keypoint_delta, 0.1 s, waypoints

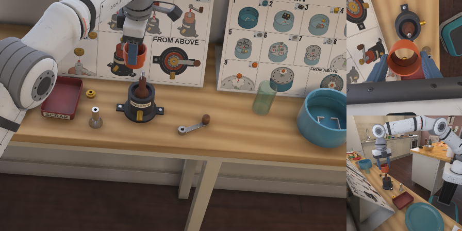R -6 847 881, -1 100 1, -13 0 -99, 57. Camera 1055, 8 78 63, 99 -11 0

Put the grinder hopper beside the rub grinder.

R481516514504499489497499509
